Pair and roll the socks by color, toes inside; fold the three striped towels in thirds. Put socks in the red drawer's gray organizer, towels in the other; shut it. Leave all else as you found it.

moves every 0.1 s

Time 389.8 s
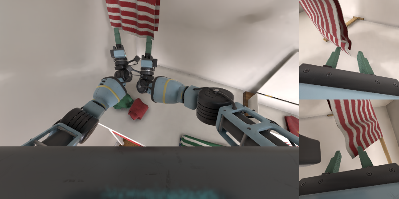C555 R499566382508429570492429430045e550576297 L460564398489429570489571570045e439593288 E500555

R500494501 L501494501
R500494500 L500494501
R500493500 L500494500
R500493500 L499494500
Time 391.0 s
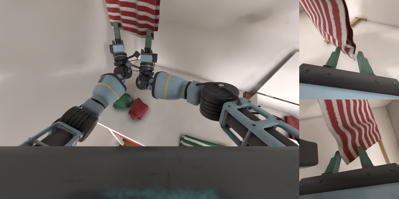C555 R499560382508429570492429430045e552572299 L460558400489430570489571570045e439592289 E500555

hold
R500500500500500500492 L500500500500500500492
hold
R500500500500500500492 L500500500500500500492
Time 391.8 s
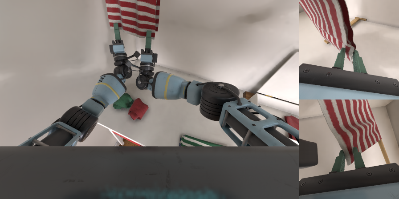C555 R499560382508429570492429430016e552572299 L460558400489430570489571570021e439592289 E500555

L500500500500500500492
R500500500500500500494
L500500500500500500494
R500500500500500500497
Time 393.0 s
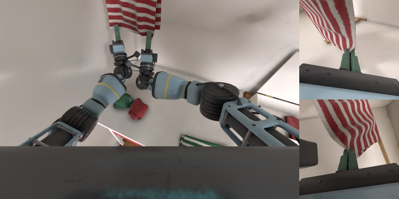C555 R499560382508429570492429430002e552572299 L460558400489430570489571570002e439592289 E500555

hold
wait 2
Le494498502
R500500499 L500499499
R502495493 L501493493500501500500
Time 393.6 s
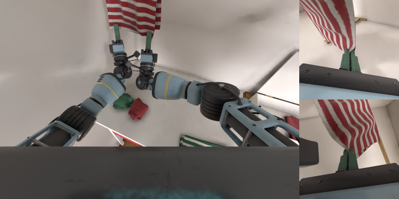C555 R499560382508430571492429430002e552572299 L460558399489430570489571570002e437591290 E500555

R505488485499500500500 L503487486499502500500
R508485481 L503484482498503500500e486515486
R508484480499500500500 L504484482e488513487
R507484481499500500500 L503484483499502500500e493512488
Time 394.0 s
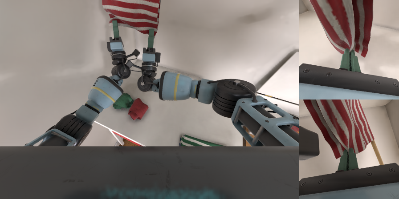C555 R501555375508431572492428431002e563570300 L461552393491431572491572568002e432597285 E500555

R507486482498500500500 L503485483499503500500
R508482484 L504480484499503500500
R507481487 L504480486499502500500
R506479490500501501500 L504478488499502500500
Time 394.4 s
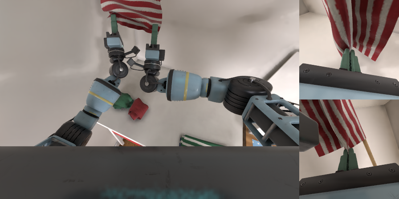C555 R505546368508432573492426433002e571568301 L463543385494433574494574567002e431602280 E500555

R506479490499501501500e511489503 L504478489499502500500
R506479490499501500500e512488502 L505478489500503499500
R506479490e511489501 L505479488500503499500
R507478490499501500500e510490501 L505478488499502500500
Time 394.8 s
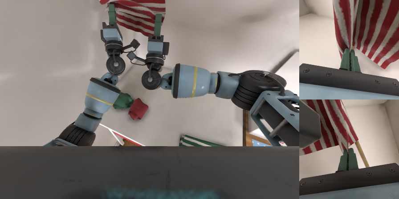C555 R507537363509433574492425434002e576563301 L465534380497433575497575566002e435604278 E500555

R507480489e510491501 L505480489498502500500
R506479489e510490501 L505478489499502500500
R506479490499501501500 L505477488500502499500
R506479490 L504478488500502499500
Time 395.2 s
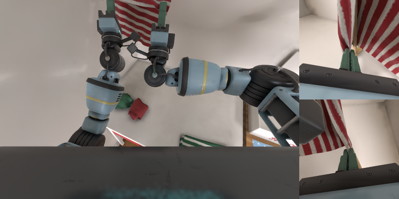C555 R510528359510435575491424435002e580559302 L467524375499435576499576565002e444605275 E500555

R507479489499501500500 L503478488499502500500
R507479489 L503478488499502500500
R506480490499500500500 L504479488499502500500
R504487494 L502487493
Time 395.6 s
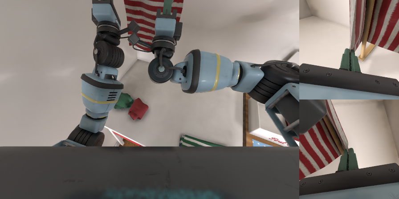C555 R513519354511436576491423436002e583555302 L468515370501436577501577564002e443604277 E500555

R501496498 L500495498500501500500
L500500501
hold
hold
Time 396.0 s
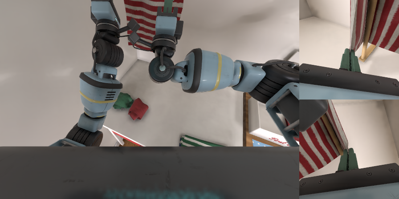C555 R513519354511436576491423436002e584555301 L468515370502436577502577564002e442603278 E500555

hold
hold
hold
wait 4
R503484498e503488501 L502484498
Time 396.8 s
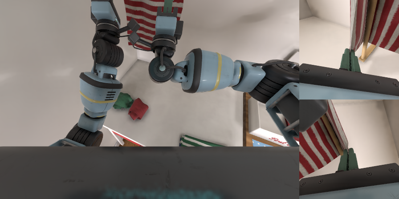C555 R513519354511436576491423436002e584555301 L468515370502436577502577564002e442603278 E500555

R506468496e505479501 L504467496500501500500
R507459495e506477501 L505458494
R507462496e506480500 L506462495
R508462496e506480500 L506462496500501500500
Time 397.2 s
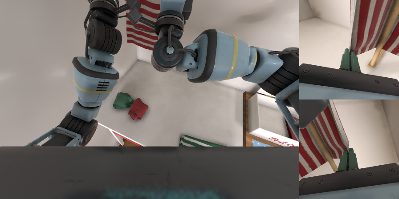C555 R515504353511436576491423437002e586546302 L471500368503436577502577564002e438594287 E500555

R507461496e505479499 L505460495
R507463496e504480499 L505462495500501500500
R507460495e504479498 L505460495500501500500
R507462496e503480498 L506462496
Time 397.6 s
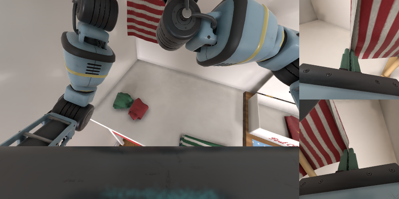C555 R518487351511436576491423437002e588537301 L473484366504436576503577564002e437582296 E500555

R508461496e502480498 L506460495500501500500
R508462496e503480497 L506462495500502499500
R507462496e501479497 L505461495
R505462497e499479497 L503461497499501500500
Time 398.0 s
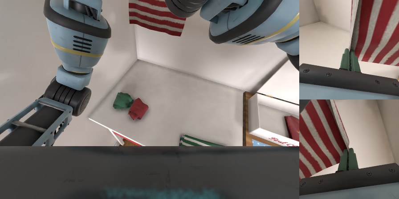C555 R521470349511436576491423436002e589528300 L476466363506435576505576564002e439568302 E500555

R504465501499500500500e498480497 L502465500
R504463501498500500500e497478496 L502463500498501500500
R504464502e496479496 L502464501
R504464501498500501500e494479496 L502463500498500500500
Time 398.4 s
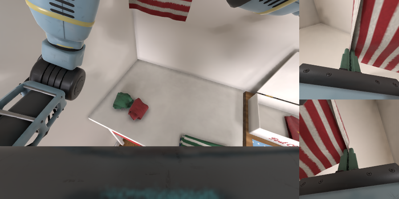C555 R523455350511437577491422438002e588519299 L477451363507437578505578562002e440553306 E500555

R503465502 L502465501498500500500
R503464501498500500500 L502464500
R503465502 L501464501498501499500
R504464501498500500500 L502464501
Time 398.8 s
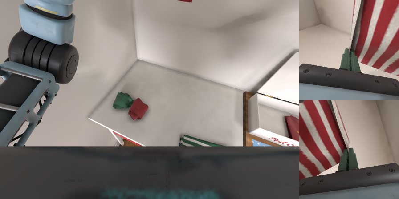C555 R524441350511439579491421440002e584511297 L478437363507439579505579561002e442537307 E500555

R504464502 L502464500498501500500
R504464502498500500500 L502464500
R503464502 L502464500498500500500
R503464501498500501500e490476489 L502465501498500500500
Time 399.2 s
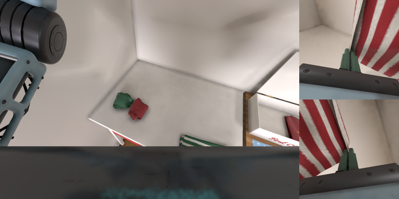C555 R525424351511441580491419442002e580502294 L480420363508441581506581558002e445521304 E500555

R504467502 L502467500498501500500
R502479501 L501479500
hold
hold
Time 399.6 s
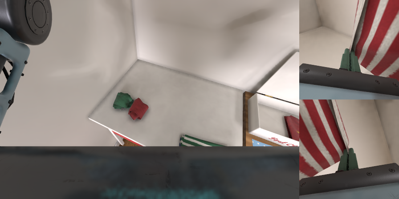C555 R526415351512442581492418443002e577496292 L480411363509443582506582557002e447511301 E500555

hold
R501517500498499500500 L499517497498499500500
R500534500496498500500 L498533493497498500500
R500543503495497500500 L498542494496497500500
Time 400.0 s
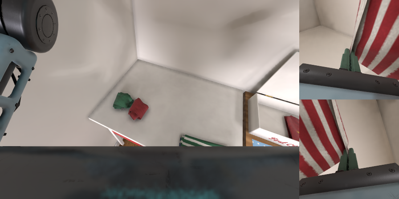C555 R526422351510445583493417445002e580500293 L480418362508445583506583555002e445518303 E500555

R500541503495497500500 L498541495495497500500
R500541502495497500500e517519505 L498542494495497500500
R499541501496497501500e515519504 L498541492496497500500e498519505
R499542501496497501500 L498541492496497500500e496532503
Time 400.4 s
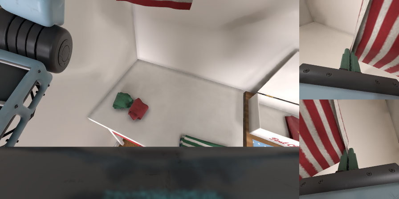C555 R526437352507450586495414450002e587509295 L479433359505450586503587550002e443531306 E500555

R500540501496497500500 L497539492496498500500e498532502
R500544504494497500500 L498546496495498500500
R499540502495497500500 L498540493496497500500
R499540501496497500500e512521501 L498540492495497500500
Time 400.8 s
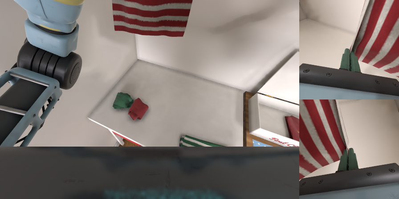C555 R525455352503455589498410455002e592519297 L479451356502455589501589545002e442545306 E500555

R499542501496497500500e512520500 L498541493495497500500
R500541501496497500500 L498541493495497500500
R500542502495497500500 L498542494495497500500
R500541502494498500500 L499541497495499500500
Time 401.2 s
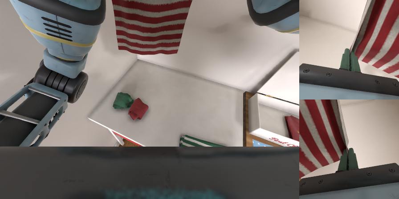C555 R525475353498462592500408462002e597528297 L478471352498462592499592538002e440558305 E500555

R499542502494500500500 L499542500494500500500
R499542501494500500500e505517499 L500542501494500500500
R500543501494500500500 L500543501493499500500
R500542502493500500500 L500543501493500499500
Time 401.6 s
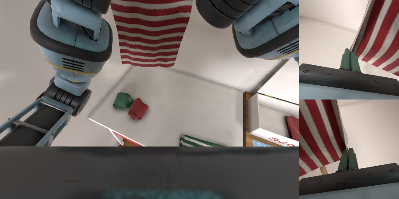C555 R525494353497470595501405470002e599537297 L477489352498470595499595530002e438571301 E500555

R500543502493500500500 L501543502494500499500
R500542501494500500500 L500542502494500500500
R500542501494500500500e504517497 L500542501493500500500
R500542501493500500500 L500543500493500500500
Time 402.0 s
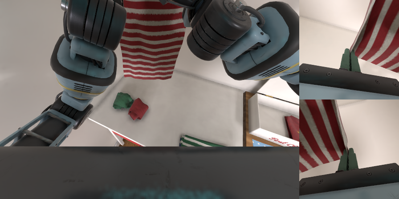C555 R525512354497479598501402479002e601546296 L478508353498480598500598520002e436583295 E500555

R500542501493500500500 L500542501494500500500
R499543501493500499500 L500542501494500500500
R500539501494500499500 L500540501494500500500
R500524501e502508497 L500525501496500500500
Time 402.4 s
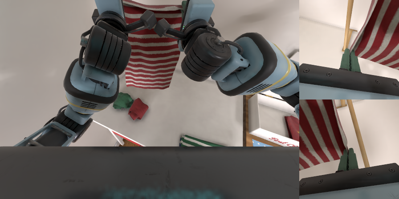C555 R525530354497489599500401489002e602554294 L478526353498488599500599512002e433593288 E500555

R500509501 L500508500
R500501500499501500500
L500501500
R500499500
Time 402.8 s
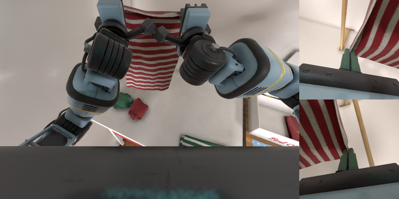C555 R525533354498490599500401490002e602555294 L477528353498490599500599510002e433594287 E500555

hold
hold
hold
L501499500
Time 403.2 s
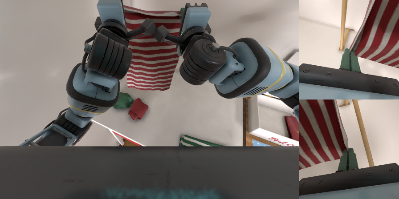C555 R525532354498490599500401490002e602554294 L478528353498490599500599510002e433594287 E500555

hold
hold
hold
B499499498
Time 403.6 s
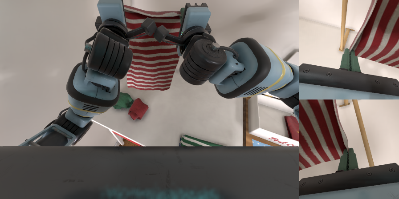C555 R525532354498490599500401490002e602554294 L478528353498490599500599510002e433594287 E500555

B495495489
B488488473
B481481457
B475475444
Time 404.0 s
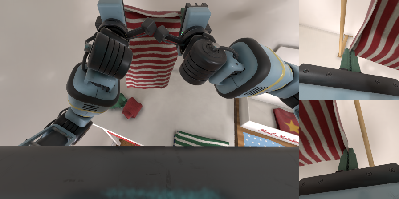C555 R525533354498490600500400490002e605554290 L478528353498490599500599510002e436594287 E500555

B471471436
B469470432
B470470432
B472473437
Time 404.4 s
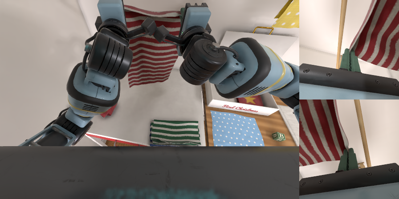C555 R525532354498490599500401490002e602554294 L478528353498490599500599510002e433594287 E500555

B477477447
R498500501500500500500 B483483461
B490490477
hold
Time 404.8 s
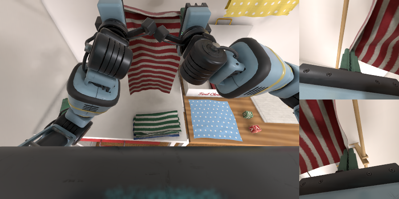C555 R525532354497490599500401490002e601554295 L478528353498489599499599511002e432594288 E500555

hold
R498501502
hold
hold
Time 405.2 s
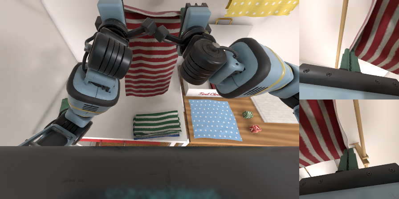C555 R525532354498490599500401490002e602554294 L478528353498490599500599510002e433594287 E500555

hold
hold
hold
hold
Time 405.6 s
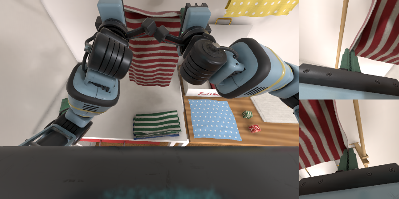C555 R525532354498490599500401490002e602554294 L478528353498490599500599510002e433594287 E500555

hold
R501505502496500500500 L501505502496500500500
R502510505492499499500 L502510504492499499500
R502511507490499499500 L502511505490499499500
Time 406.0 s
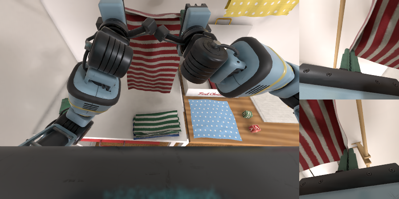C555 R525534355498494600500400494002e602554294 L478529354498493600500600507002e434594288 E500555

R503511506490499500500 L502512505489499500500
R502511506490499500500 L502512504489499500500
R502512506489499499500 L502512504490499499500
R502511506489499499500 L503512504490499499500
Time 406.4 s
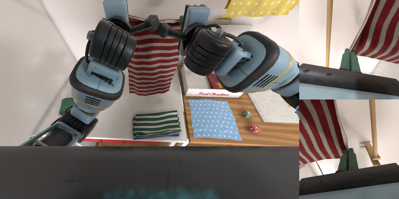C555 R527539358496511599499401511002e603554294 L479535356496511599501599489002e439592289 E500555

R502511505490499500500 L502511504490499499500
R502512505490499500500 L502511504490499500500
R502512505490499499500 L502512504490499500500
R502511505490499499500 L502512504490499499500
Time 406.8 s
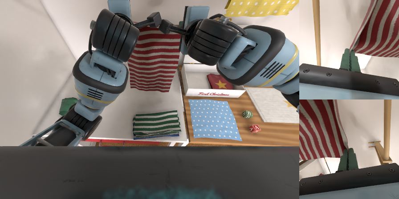C555 R527544360495526597498403525002e603553294 L480540358495525597501597475002e443590290 E500555

R502511505490499500500 L502512504490500499500
R502511505490499500500 L503511504490500499500
R502510505491499499500 L503511503490499500500
R501506503494500499500 L501507502494499500500
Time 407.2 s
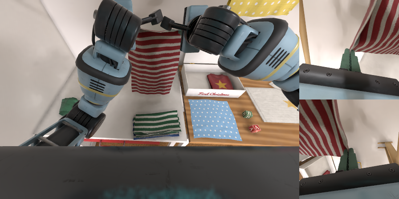C555 R528549362494538592498407538002e603552294 L481544359494537593502593463002e446588291 E500555

hold
R500500500
hold
hold
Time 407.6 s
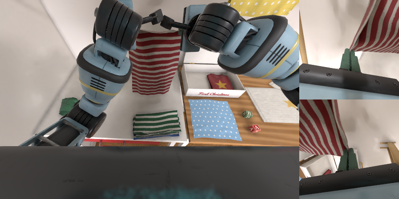C555 R528550363494541591497409541002e603552294 L481546360494541591503591460002e447588291 E500555

hold
hold
hold
L499500500
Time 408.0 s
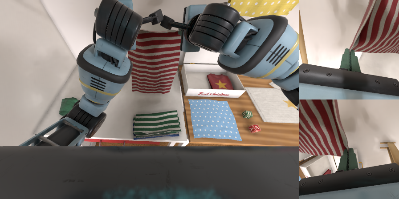C555 R529550363494541591497409541002e603552294 L481546360494540591503591460002e447588291 E500555

hold
hold
hold
hold
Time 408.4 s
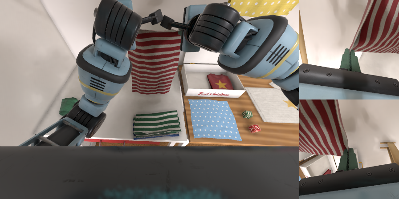C555 R529550363494541591497409541002e603552294 L481546360494540591503591460002e447588291 E500555

hold
hold
hold
hold
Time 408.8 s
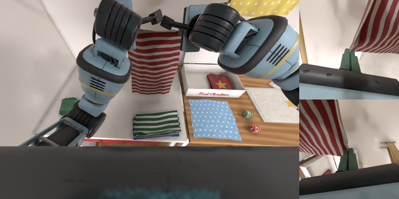C555 R529550363494541591497409541002e603552294 L481546360494540591503591460002e447588291 E500555

hold
Le486492507
Le472484513
Le467479515
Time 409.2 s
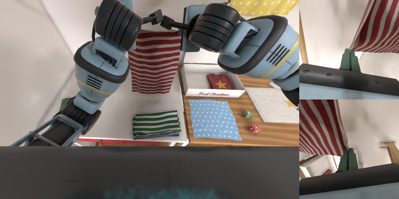C555 R529550363494541591497409541002e603552294 L481545360494540591502592460002e441585294 E500555

Re502497499 L499500501e468477513
Le470475512
Le472473511
Le474472509
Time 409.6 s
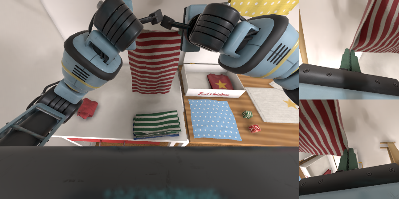C555 R529550363494541591497409541002e603551294 L481546360494540591502591460002e428574299 E500555

Le475469508
L500499500e477468506
L500500500e479468505
Le481466504
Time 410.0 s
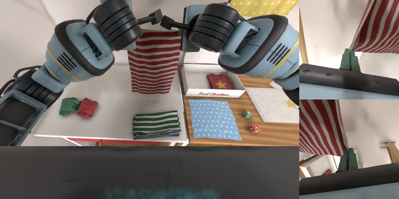C555 R529550363494541591497409541002e603551294 L481546360494540591502592460002e418561302 E500555

Le483466503
L500499500e485465501
Le487464500
L500499500500500499500e489463498
